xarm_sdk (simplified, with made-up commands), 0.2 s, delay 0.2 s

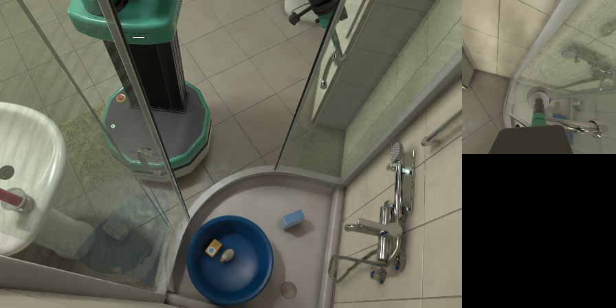R 128 726 975, 31 50 -81, 90 11 41, 40. Camera 851 455 1834, -40 -3 -92, -12 99 2
arm.set_servo_cartesian([128.4, 726.3, 975.1, 152.9, -24.7, 109.1])
arm.set_gripper_position(850)

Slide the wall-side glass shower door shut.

arm.set_servo_cartesian([134.0, 691.9, 975.5, 152.8, -24.8, 107.1])
